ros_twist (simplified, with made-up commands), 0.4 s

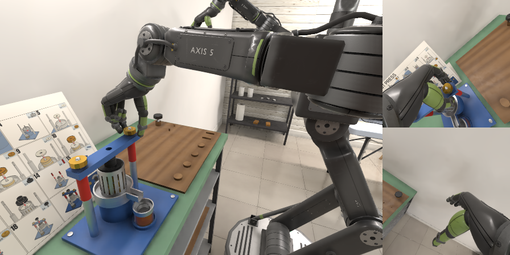R 548 -220 415, 0 0 -100, 100 0 0, 96, tips 15 -12 123, 21 106 124, 4 106 125, -13 107 122, -28 104 102. L 490 448 204, -1 0 -100, -100 9 1, 41, tips 15 -19 124, 24 -74 125, 7 -75 125, -10 -41 64, -22 -40 59. Base. Camera 193 816 416, 32 -85 -41, -93 -37 4

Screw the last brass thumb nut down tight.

right_twist: {linear: {x: 0.000, y: 0.000, z: 0.000}, angular: {x: 0.00, y: 0.00, z: 0.00}}
right_gripper: {position: 0.096}
right_thumb: {thumb_x: 0.000, thumb_y: 0.000, thumb_z: 0.000}
right_index: {index_x: 0.000, index_y: 0.000, index_z: 0.000}
right_middle: {middle_x: 0.000, middle_y: 0.000, middle_z: 0.000}
right_ring: {ring_x: 0.000, ring_y: 0.000, ring_z: 0.000}
right_little: {little_x: 0.000, little_y: 0.000, little_z: 0.000}
left_twist: {linear: {x: 0.003, y: 0.002, z: -0.001}, angular: {x: 0.00, y: 0.00, z: 0.26}}
left_gripper: {position: 0.041}
left_thumb: {thumb_x: 0.000, thumb_y: 0.000, thumb_z: 0.000}
left_index: {index_x: 0.000, index_y: 0.000, index_z: 0.000}
left_middle: {middle_x: 0.000, middle_y: 0.000, middle_z: 0.000}
left_ring: {ring_x: 0.000, ring_y: 0.003, ring_z: 0.002}
left_little: {little_x: 0.000, little_y: 0.000, little_z: 0.000}
cmd_vel: {linear: {x: 0.000, y: 0.000}, angular: {z: 0.000}}
